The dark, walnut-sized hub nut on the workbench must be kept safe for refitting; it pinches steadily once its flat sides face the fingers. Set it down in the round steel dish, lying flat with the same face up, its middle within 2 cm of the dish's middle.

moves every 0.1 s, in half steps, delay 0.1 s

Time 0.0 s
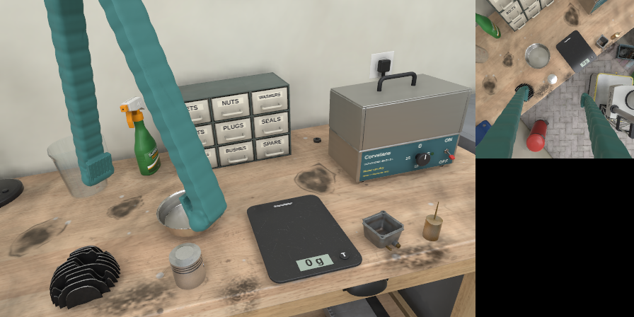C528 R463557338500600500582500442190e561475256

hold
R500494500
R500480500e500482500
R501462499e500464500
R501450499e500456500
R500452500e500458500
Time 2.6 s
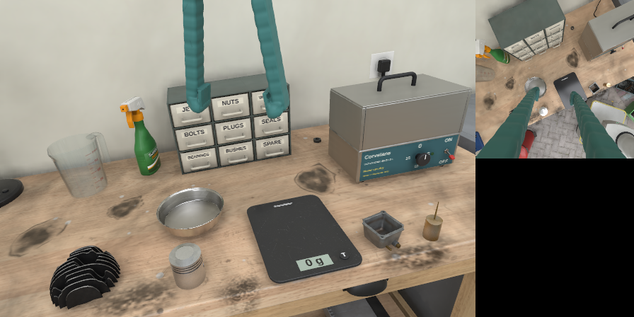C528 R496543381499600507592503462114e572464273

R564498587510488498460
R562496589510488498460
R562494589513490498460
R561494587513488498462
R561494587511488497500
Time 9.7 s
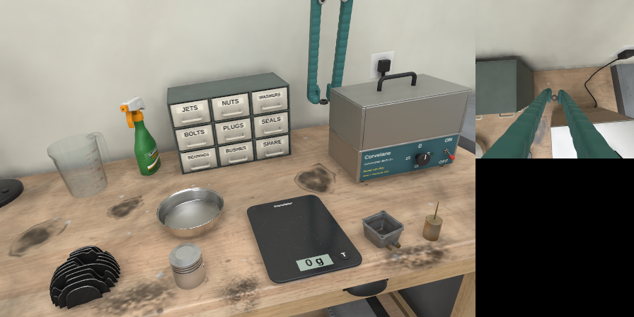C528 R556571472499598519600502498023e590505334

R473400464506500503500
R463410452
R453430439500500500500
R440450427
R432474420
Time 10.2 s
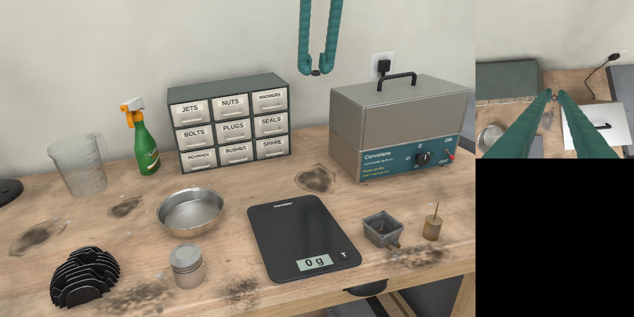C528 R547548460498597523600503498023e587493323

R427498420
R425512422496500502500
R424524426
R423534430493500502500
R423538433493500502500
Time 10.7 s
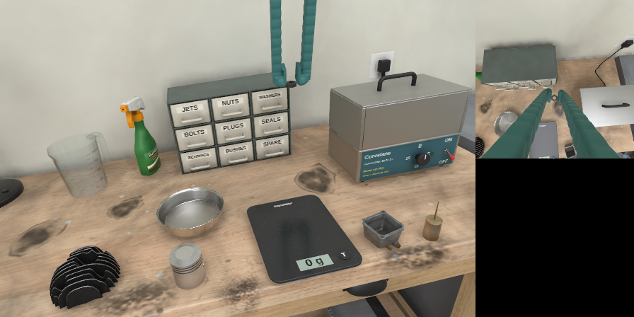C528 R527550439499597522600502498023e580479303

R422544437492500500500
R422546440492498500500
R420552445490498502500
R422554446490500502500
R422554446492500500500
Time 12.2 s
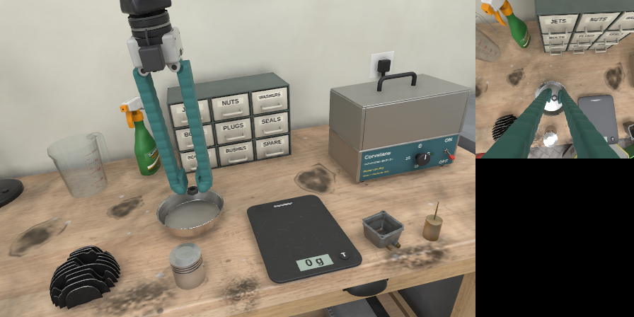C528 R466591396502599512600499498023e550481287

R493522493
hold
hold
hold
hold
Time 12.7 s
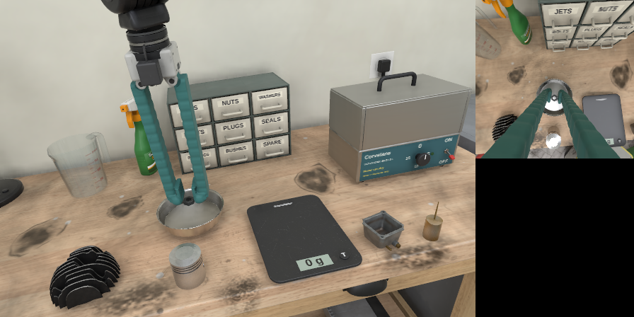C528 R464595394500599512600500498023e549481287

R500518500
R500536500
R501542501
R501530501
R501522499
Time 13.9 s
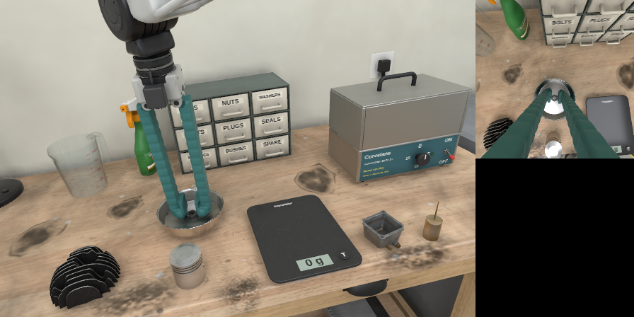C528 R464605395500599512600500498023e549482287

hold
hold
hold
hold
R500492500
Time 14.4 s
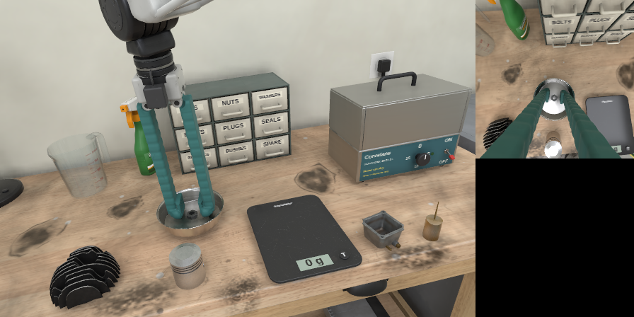C528 R464605394500599511600500498038e549482287

R500480500
R500458500500500500522
R500438500
R501424499
R501416499
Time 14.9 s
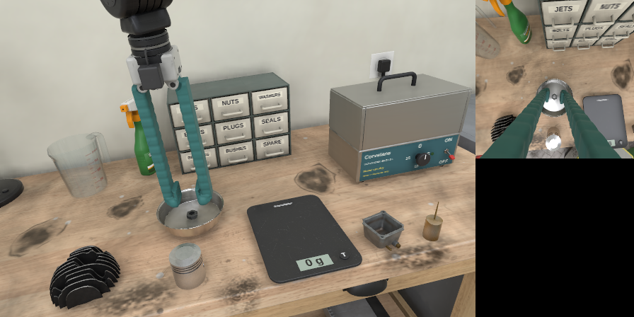C528 R464597394500599512600500498038e549481287

R500420500
R500436500
R500462500
hold
hold
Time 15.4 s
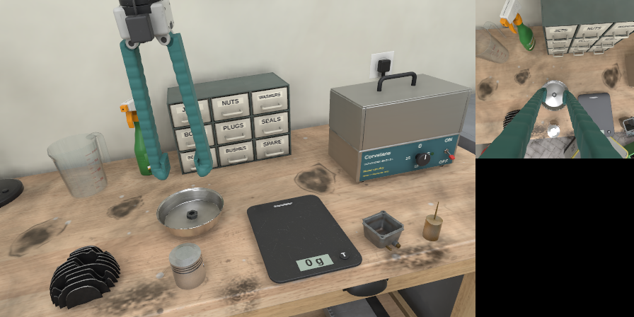C528 R464578394500599512600500498060e550481286

R501500499
hold
hold
hold
hold
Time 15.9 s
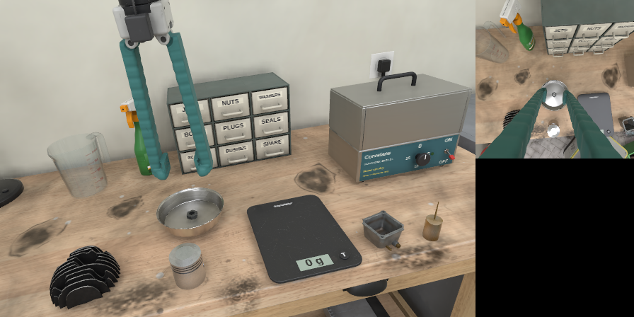C528 R464579394500599511600500498060e549481287

hold
hold
hold
hold
hold
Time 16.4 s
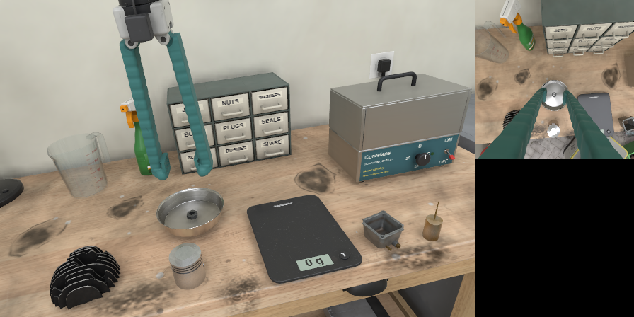C528 R464579394500599511600500498060e549481287

done
